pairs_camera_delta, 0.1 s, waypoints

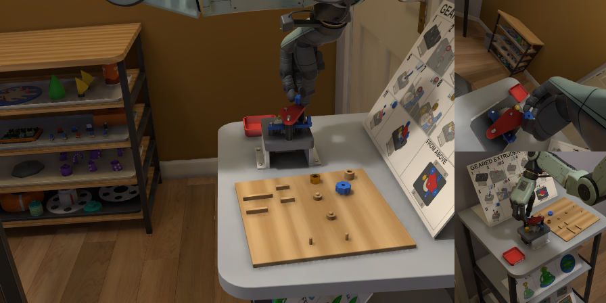R 144 -111 993, 8 89 45, -32 -41 86, 14, tips 20 39 148, 32 71 149, 6 72 149, -14 51 67. Camera 483, -7 -89 -45

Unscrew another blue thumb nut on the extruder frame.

position x=+1 y=-1 z=+0 rotation rx=-1.3 ry=-12.5 rz=-5.9 grip=+2 thumb thumb_x=+1 thumb_y=-1 thumb_z=+0 index index_x=+0 index_y=+1 index_z=+1 middle middle_x=+0 middle_y=+1 middle_z=+0 ring ring_x=+0 ring_y=+0 ring_z=+0
